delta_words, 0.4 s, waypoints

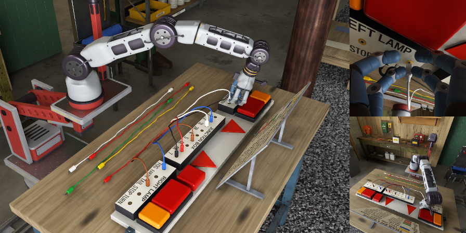R 266 880 1314, -28 95 12, -7 11 -99, 20, tips 18 -18 131, 18 18 131, -18 12 143, -18 -10 143. Base. Camera 1807, 1 60 80, 100 -1 0

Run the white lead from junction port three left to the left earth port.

R left 1 down 17 away 1 tipaway 0 close 1t500500500i500500500m500481491r500518491 B500500500
